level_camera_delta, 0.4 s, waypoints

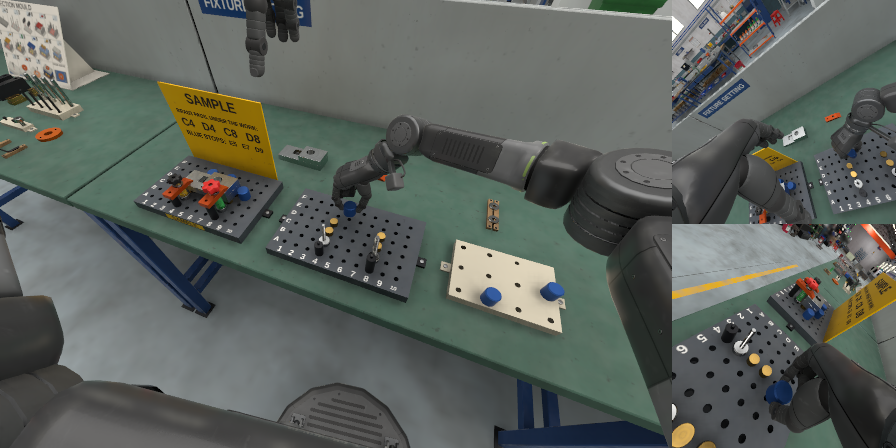R 32 474 441, 0 100 0, -98 0 20, 14, tips 15 26 124, 15 65 125, 6 45 63, -10 43 56, -22 41 51. L -75 117 377, 0 100 0, -20 0 -98, 96, tips 15 12 123, 21 -106 124, 4 -106 125, -13 -107 122, -28 -104 102. Base. Head 12 50. Camera 546, 0 77 63, 100 0 0

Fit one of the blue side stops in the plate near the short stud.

R499504500501500500486t501517495i503482494m500500500r500500500l501499501 L501500500500500500500 B500500500 E499500
